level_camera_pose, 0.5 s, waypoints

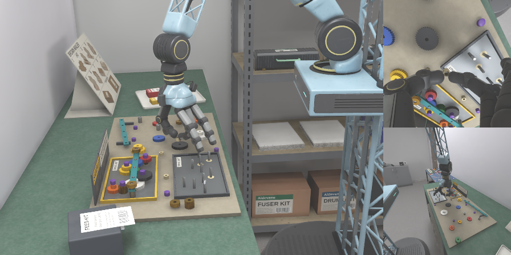R -60 561 1322, 2 100 -2, 77 -3 -64, 7, tips 0 -18 158, 30 109 168, 0 12 161, -30 109 168. Base. Camera 639, -1 37 93, 100 3 0
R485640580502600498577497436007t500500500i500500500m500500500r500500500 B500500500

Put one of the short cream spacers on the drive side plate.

R506641547504600499598496479000t500502499i500501500m500497498r500501500
